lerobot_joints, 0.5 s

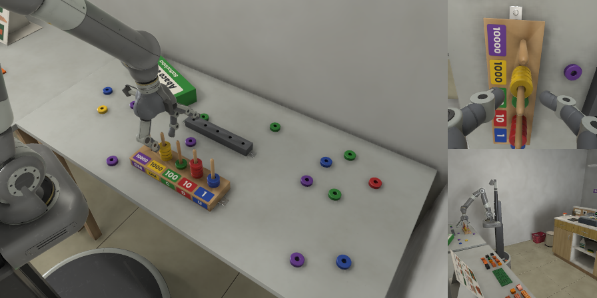R joints -14 6 -10 133 -19 47 -18, 435 8 118, 3 -9 -100, 97 26 0, 46, tips 0 -36 176, 30 119 162, 0 33 178, -30 119 161. Torso joints 695. Base. Camera 94 -692 880, 43 53 -73, 77 -64 -2
{"j1.pos": -14.3, "j2.pos": 6.0, "j3.pos": -9.6, "j4.pos": 132.7, "j5.pos": -18.7, "j6.pos": 47.2, "j7.pos": -17.7, "grip.pos": 30, "thumb_x.pos": 0.0, "thumb_y.pos": -35.9, "thumb_z.pos": 175.8, "index_x.pos": 30.3, "index_y.pos": 118.6, "index_z.pos": 162.4, "middle_x.pos": 0.0, "middle_y.pos": 33.5, "middle_z.pos": 178.1, "ring_x.pos": -30.3, "ring_y.pos": 119.4, "ring_z.pos": 161.5, "t1.pos": 695.4, "forward.pos": 0.0, "left.pos": 0.0, "turn_left.pos": 0.0}

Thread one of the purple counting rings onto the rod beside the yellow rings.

{"j1.pos": -17.3, "j2.pos": 1.3, "j3.pos": -6.0, "j4.pos": 126.4, "j5.pos": -21.5, "j6.pos": 60.4, "j7.pos": -30.2, "grip.pos": 31, "thumb_x.pos": 0.0, "thumb_y.pos": -36.4, "thumb_z.pos": 175.7, "index_x.pos": 30.3, "index_y.pos": 124.3, "index_z.pos": 157.0, "middle_x.pos": 0.0, "middle_y.pos": 33.4, "middle_z.pos": 178.0, "ring_x.pos": -30.3, "ring_y.pos": 123.7, "ring_z.pos": 157.0, "t1.pos": 695.3, "forward.pos": 0.0, "left.pos": 0.0, "turn_left.pos": 0.0}
